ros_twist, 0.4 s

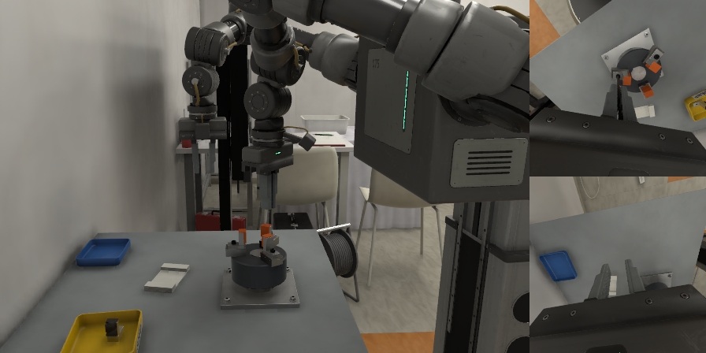R 460 -311 202, 0 0 -100, -100 3 0, 26. L 332 -104 172, 0 0 -100, 72 69 0, 4. Base. Camera 460 784 457, -13 -96 -25, -99 13 0

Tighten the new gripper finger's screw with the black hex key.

right_twist: {linear: {x: 0.000, y: 0.000, z: 0.000}, angular: {x: 0.00, y: 0.00, z: 0.00}}
right_gripper: {position: 0.026}
left_twist: {linear: {x: -0.010, y: -0.002, z: 0.000}, angular: {x: 0.00, y: -0.01, z: -2.24}}
left_gripper: {position: 0.000}
cmd_vel: {linear: {x: 0.000, y: 0.000}, angular: {z: 0.000}}
